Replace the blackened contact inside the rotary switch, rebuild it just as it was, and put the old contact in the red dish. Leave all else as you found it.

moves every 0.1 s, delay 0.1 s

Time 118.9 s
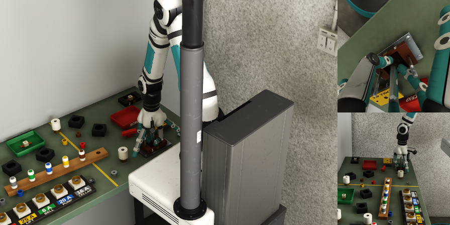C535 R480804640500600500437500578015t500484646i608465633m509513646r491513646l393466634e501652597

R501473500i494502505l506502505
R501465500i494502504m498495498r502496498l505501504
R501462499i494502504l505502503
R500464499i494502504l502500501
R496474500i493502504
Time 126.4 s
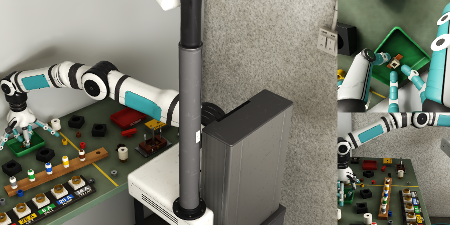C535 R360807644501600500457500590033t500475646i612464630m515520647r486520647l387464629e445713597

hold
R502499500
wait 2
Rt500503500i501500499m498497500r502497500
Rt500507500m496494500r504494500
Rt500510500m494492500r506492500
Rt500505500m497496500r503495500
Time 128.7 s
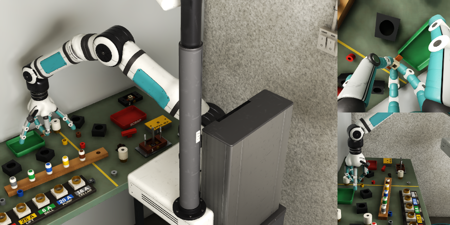C535 R384794643500600500457500590013t500485646i595469642m509512646r492512647l405469642e457682596

R559488497i496501502l505501502
R559489498l504501502
R559490498
R559490498
R559491497i498501501r502494497l501501501
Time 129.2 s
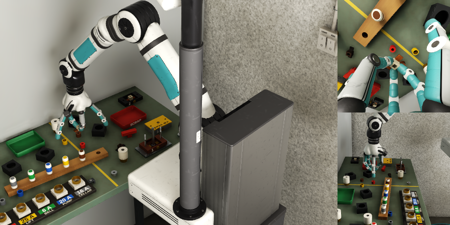C535 R416788642499600500457499590013t500485646i591470644m509512646r492512647l410470645e476662592

R559491497
R559491498
R559492498
R559493498
R559493498
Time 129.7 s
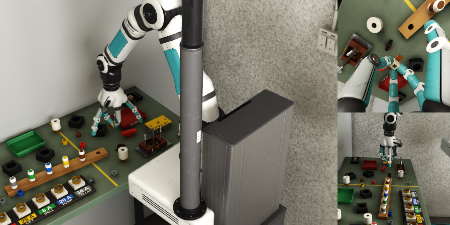C535 R449784641499600500457499590013t500485646i589471645m508512646r491512647l411471645e494650587

R558494498
R553496498
R546498498
R535500499
R522504499
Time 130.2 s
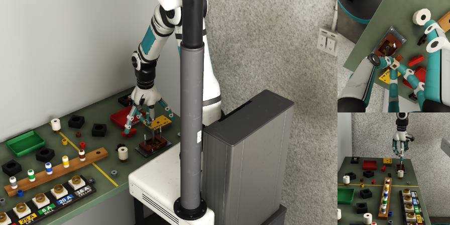C535 R477782640499600500457500590013t500485646i589471645m508512646r491511647l411471645e508644580

R512505499
R505503500
Rm499495497r503495497
hold
hold
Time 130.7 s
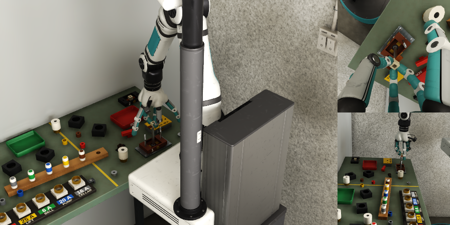C535 R481783640500600500457500590013t500485646i589471645m509512646r491512647l411471645e510643580

hold
hold
R500500500
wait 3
R500501499500499500500
R500502500
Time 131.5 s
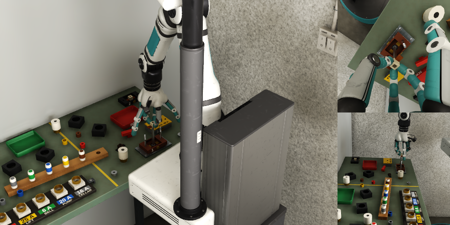C535 R481784640500600500457500590013t500485646i589471645m509512646r492512647l411471645e510644580

R500503500500499500500
R500503500
R501505500t500507496m498495498
R501506500
R501504499
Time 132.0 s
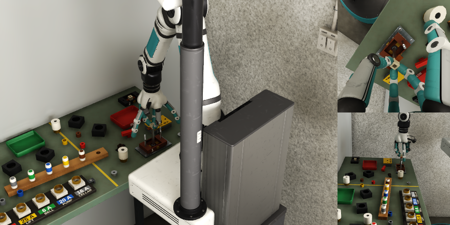C535 R481786640500600500455500590013t500485646i589471645m509512646r492512647l411471645e509644582

hold
hold
R501509500
R501520500
R501526500
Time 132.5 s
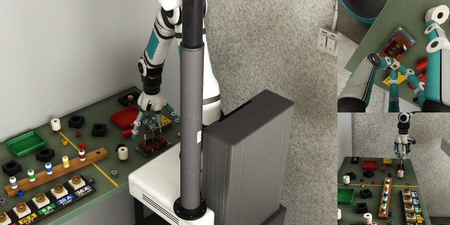C535 R481789640500600500456500590013t500486646i589471645m509512647r492512647l411471645e508645584

R501526500
R501525499
R501522499
R501515500
R501509500
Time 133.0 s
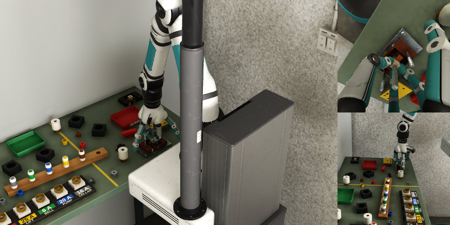C535 R481804640500600500456500590013t500486646i589471645m509512647r492512647l411471645e502652597

R501504499
hold
hold
Rt500503499m499498499r501497499
R500499500t500499500m500499500r501500500
